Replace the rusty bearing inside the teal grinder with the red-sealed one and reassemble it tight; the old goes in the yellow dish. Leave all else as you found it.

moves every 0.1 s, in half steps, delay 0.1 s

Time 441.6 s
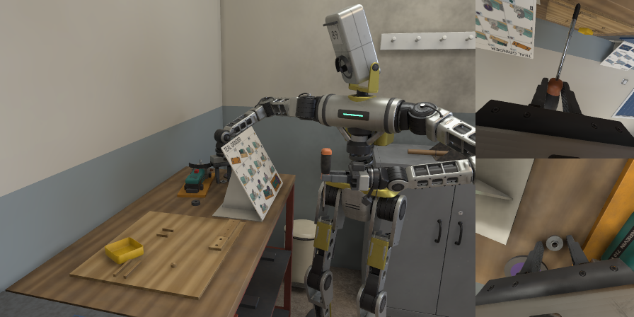C516 R478648670500600500410500456046e534565707 L561594530401500515485500401027e684578506

R500500500500500500462
hold
R500496500
R500482500
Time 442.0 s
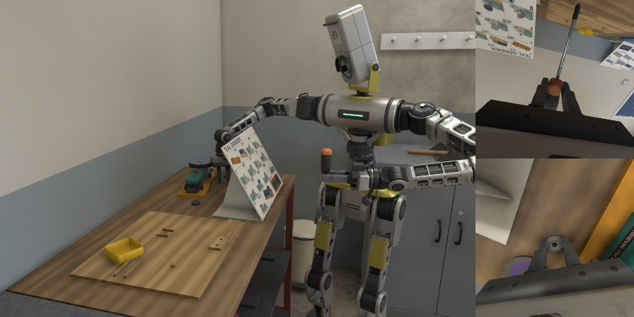C516 R478648670500600500410500456029e534565707 L561594530401500515485501401027e684578506

R500464500
R500440500
R497418501e516496508
R484404506501504498500e505496503
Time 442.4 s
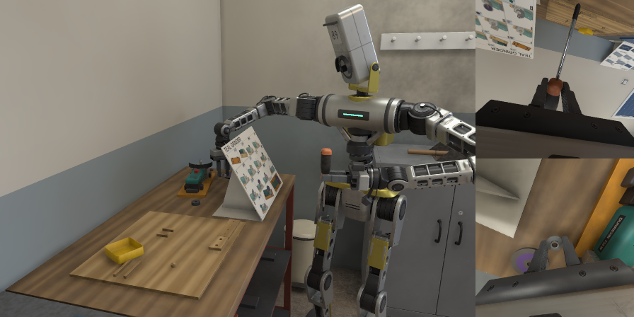C516 R478638670500600500410500456029e536564708 L561594530401500515485500401027e684578506

R466402516501510498500e491496496
R434426531500534500500e469496485
R408458542500556500500e447494472
R402484543500560500500e439494465
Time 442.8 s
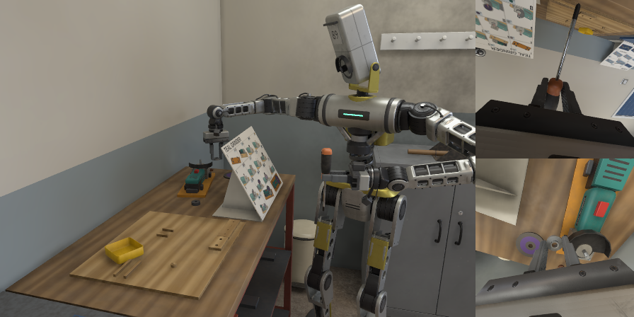C516 R465619676500600500402500479029e531563706 L562594530401500515485500401027e684577506

R413498538502552501500
R438512529502536501500
R464522519502520501500
R485516509
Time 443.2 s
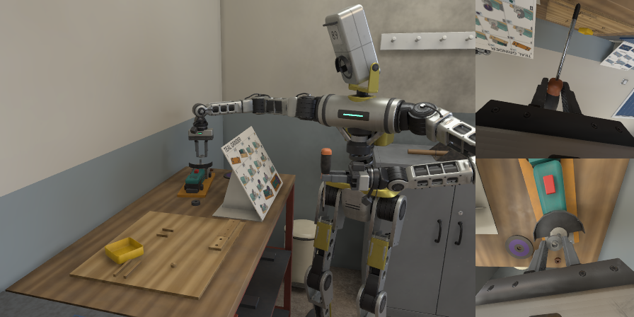C516 R451621682501600500400501507029e521562699 L561594530401500515485500401027e684578506

hold
R500500500
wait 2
R498502499
R498504499
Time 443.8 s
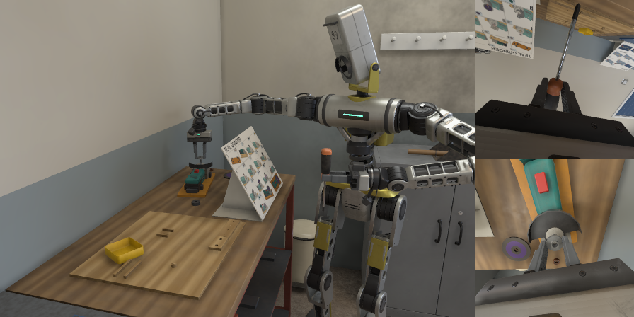C516 R451622682500600500400500507029e521562699 L561594530401500515485500401027e684578506

R500508500
R500510500
R500510500499502502500
R500510500
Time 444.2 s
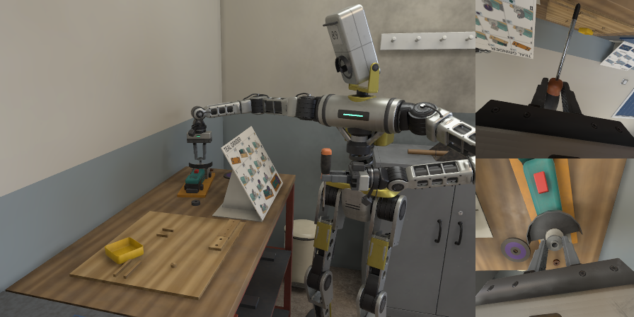C516 R451624682500600500400500507029e521562699 L561594530401500515485500401027e684578506

R500512500
R500512500
R500512500
R500510500
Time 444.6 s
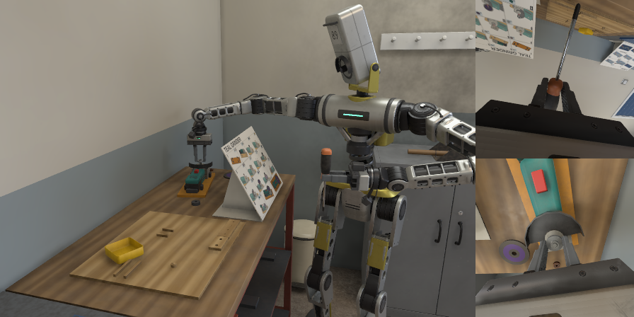C516 R451626682500600500400500508029e521562699 L561594530401500515485500401027e684578506

R500512500
R500512500
R500512500
R500508500
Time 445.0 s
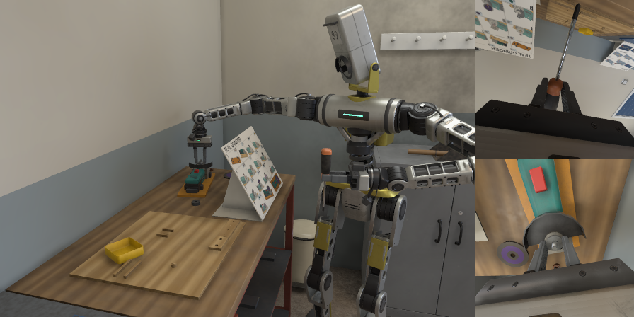C516 R451629682500600500400500508029e520562698 L561594530401500515485500401027e684578506

hold
hold
R500504500500500500517
hold
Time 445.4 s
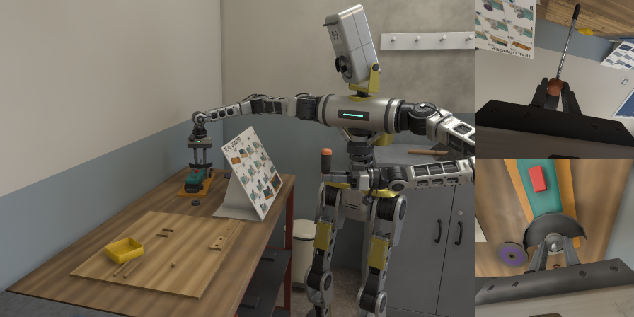C516 R451629682500600500400500508043e520561698 L561594530401500515485500401027e684578506

hold
hold
R500490500
R500470500
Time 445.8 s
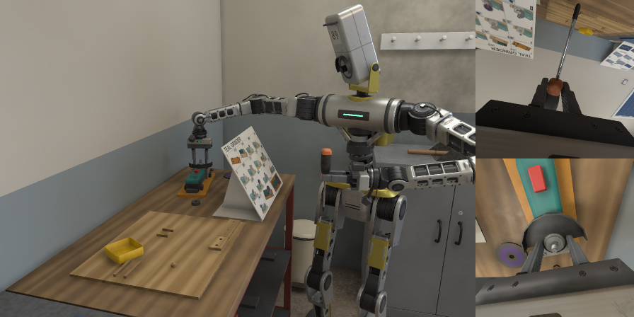C516 R451629682500600500400500508046e520561698 L561594530401500515485501401027e684578506

R505456503
R514454507
R537466513e536510526
R570484524e565516543
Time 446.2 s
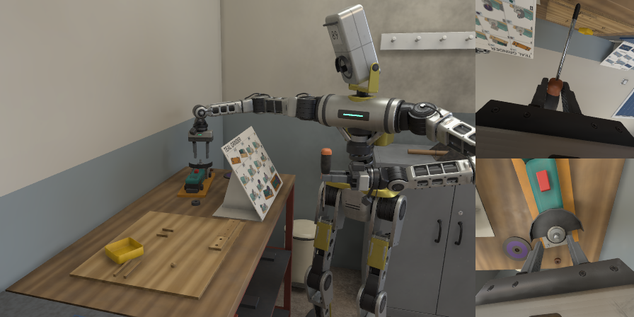C516 R455620684500600500400500508046e525562702 L561594530401500515485501401027e684578506

R596496532e589516551
R606500536
R604506535
R600520534e600506530
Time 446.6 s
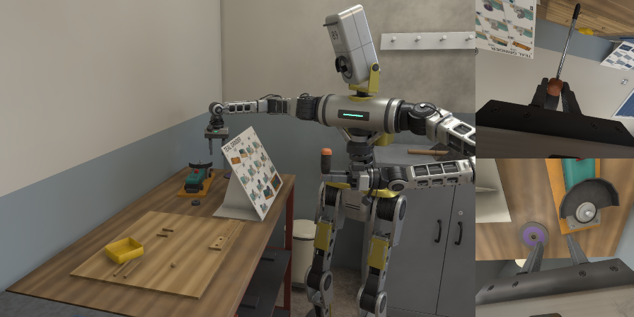C516 R476620691499600500400499508046e546564712 L561594530401500515485501401027e684578506

R584538529e583510519
R559556520499498497500e552514508
R532560509e529516503
R514552504
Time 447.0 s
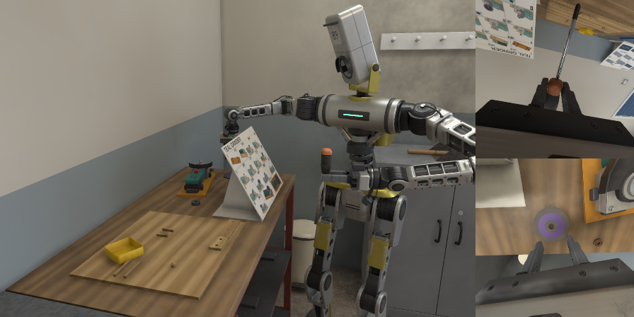C516 R489629695500600500400500507046e558566715 L561594530401500515485500401027e684578506

R506534502
R502514501
hold
R498500499
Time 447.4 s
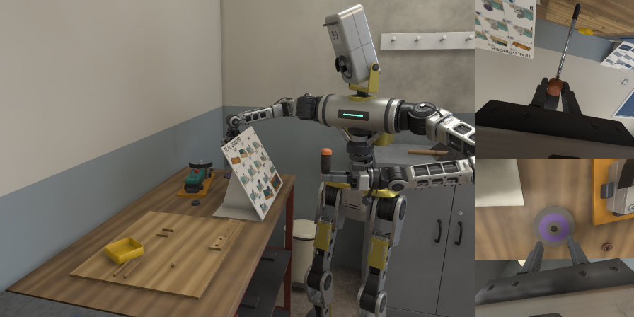C516 R490635696500600500400500507046e559568715 L561594530401500515485500401027e684578506

hold
R500508500500500500540
R499524502500500500540
R499536502500500500540
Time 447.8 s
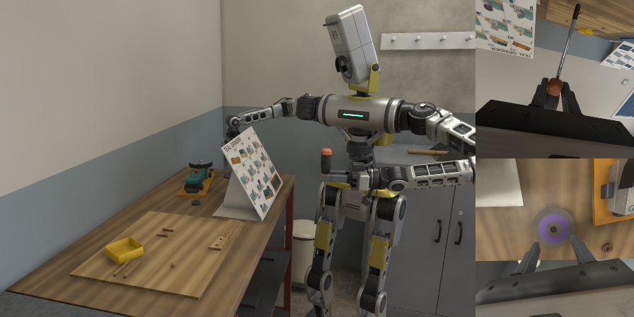C516 R490636696500600500400500507076e558568714 L561594530401500515485501401027e684578506

R500542500500500500524e495516497
R500540500e495518497
R500538500e495516497
R500530500
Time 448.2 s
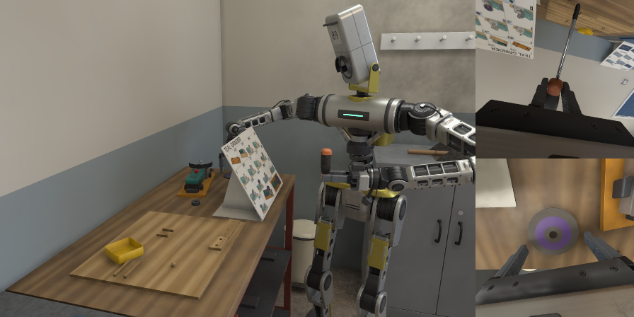C516 R490646696500600500400500507110e557572714 L561594530401500515485501401027e684578506

hold
R500504500
hold
hold
R500500500500500500460
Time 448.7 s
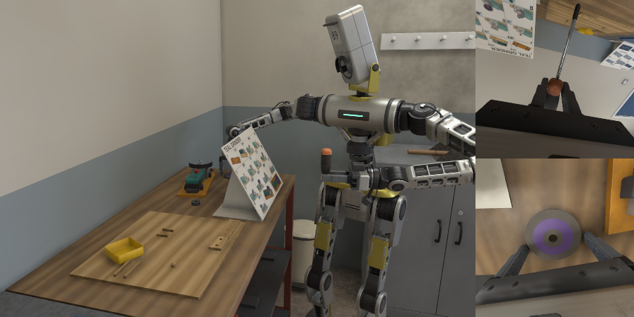C516 R490648696500600500400500507110e556572714 L561594530401500515485500401027e684578506

R500500500500500500460
R500500500500500500460
R500500500500500500490
R500492500500502500490
R500476500500502500490
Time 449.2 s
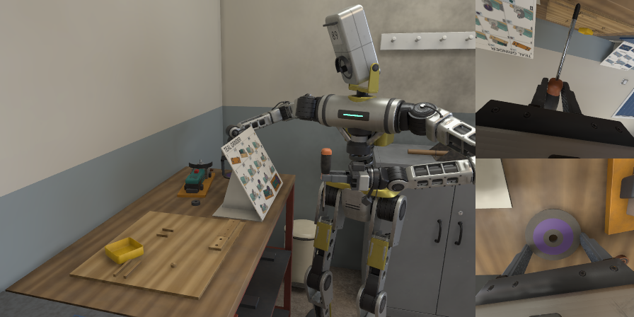C516 R490648696500600500400500507092e557572714 L561594530401500515485500401027e684578506

R500456500
R500432500e509484504
R494414498e505480503
R482402495e487474501
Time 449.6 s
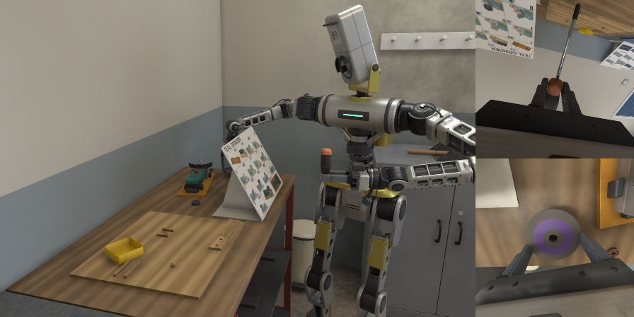C516 R490636696500600500400500508092e558568714 L561594530401500515485500401027e684578506

R457410489e463474497
R425436479e425482487
R401464473e404492475
R388486470
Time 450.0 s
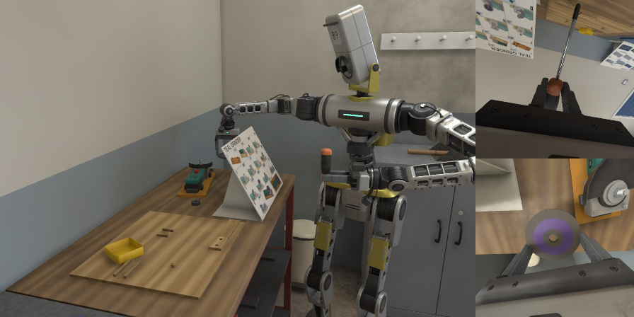C516 R481621693500600500400500508092e550564713 L562594530401500515485501401027e684578506

R392496472
R402500474
R422506480501498503500
R450516489
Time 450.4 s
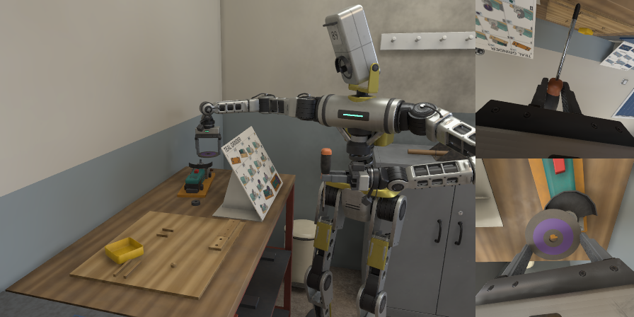C516 R456619686501600500400501508092e524561702 L561594530401500515485500401027e684578506

R474520495
hold
hold
hold
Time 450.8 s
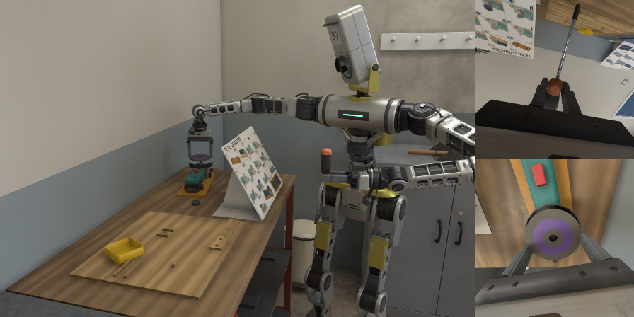C516 R451622685500600500400500507092e522561699 L561594530401500515485500401027e684578506

R500502500
R500506500496500499500
R502510501493500500500
R501510503493500500500
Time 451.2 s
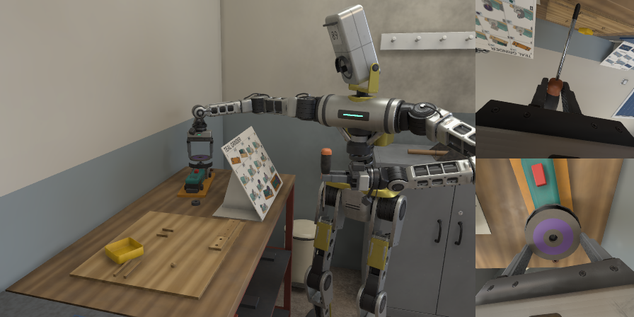C516 R451623685500600498400500507092e522561700 L561594530401500515485500401027e684578506

R501510503494500501500
R500510500492500502500
R500510500492500502500
R500510500493500500500
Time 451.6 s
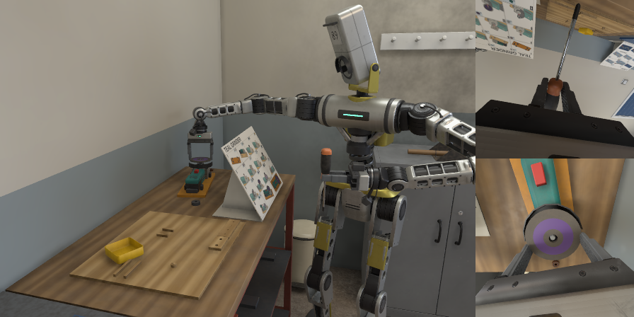C516 R451625685499600492400500507092e522562700 L561594530401500515485501401027e684578506

R500510500
R500508500
R501504498
R501502498
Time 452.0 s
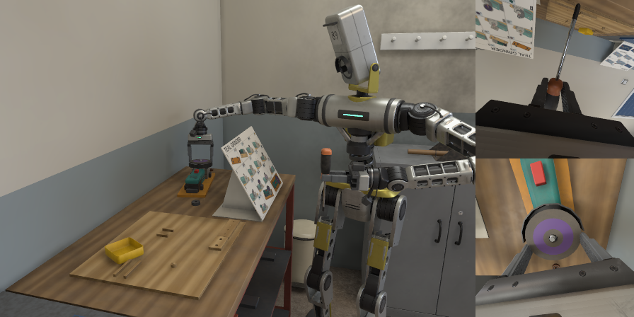C516 R451627685499600490400500507092e522562700 L561594530401500515485500401027e684578506

R501502496
hold
R499500497503500499500
R499500497507500500500
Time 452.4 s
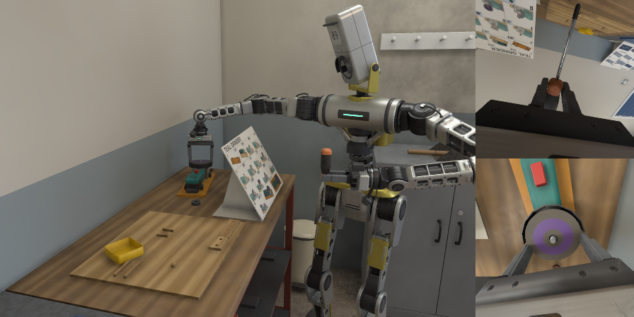C516 R451628685499600490400500507092e522562700 L561594530401500515485500401027e684578506

R500500500513500499500e498506496
R500502500513500499500
R499502502510500499500
hold
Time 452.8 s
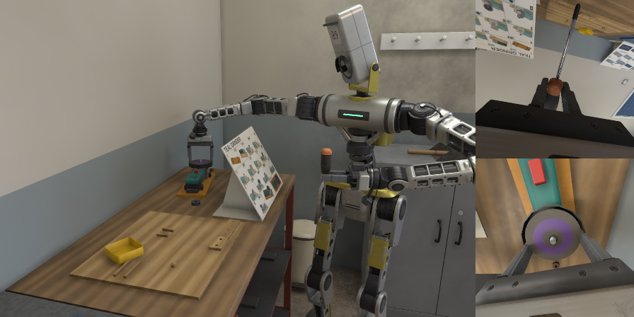C516 R451628685500600499400500507092e521562699 L561594530401500515485500401027e684578506

hold
R500502500500500500518
hold
hold
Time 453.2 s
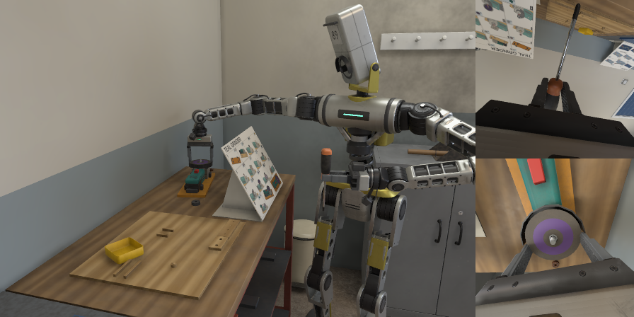C516 R451628685500600500400500507110e521562699 L561594530401500515485500401027e684578506

hold
R500492500
R502470501
R501456491
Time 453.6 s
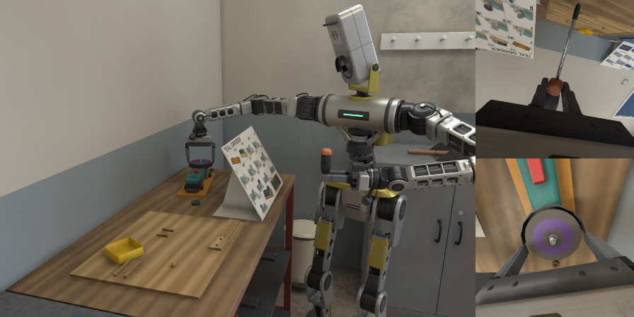C516 R451628685500600500400500507110e521562699 L561594530401500515485500401027e684578506

R500462467500496500500
R501476436500490500500
R503488404500484500500
R503496382500480500500
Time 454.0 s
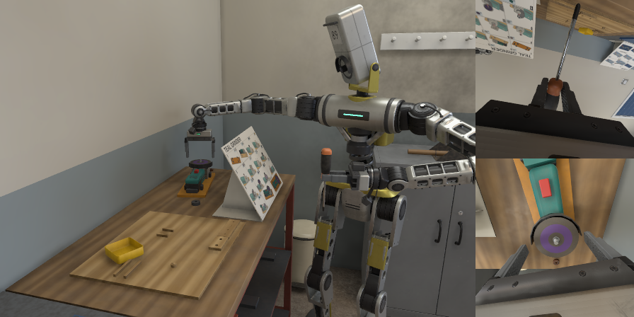C516 R451620678500600500400500504110e520561698 L561594530401500515485500401027e684578506

R501500374500480500500
R501502374498480499500
R503502375498480499500
R503500375500482500500
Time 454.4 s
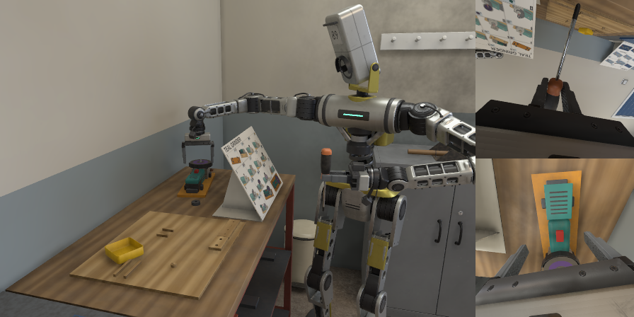C516 R452620652500600500401500489110e512559691 L561594530401500515485500401027e684578506

R504498373500480500500
R503502375500480500500
R502508377498480499500
R503522387498478499500e465492419 Le500500500
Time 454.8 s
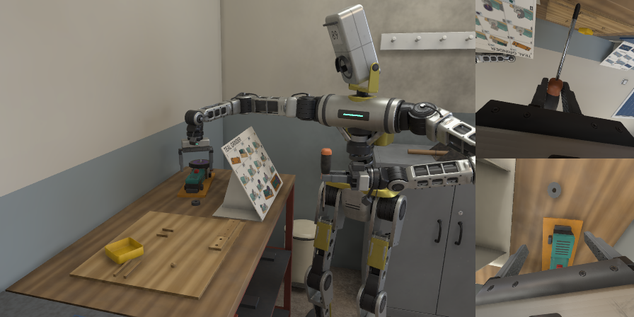C516 R453620621500600501404500472110e500558672 L561594530401500515485500401027e684578506

R502546413499478502500
R501562443499480502500
R500562474500486500500
R498544492500492500500
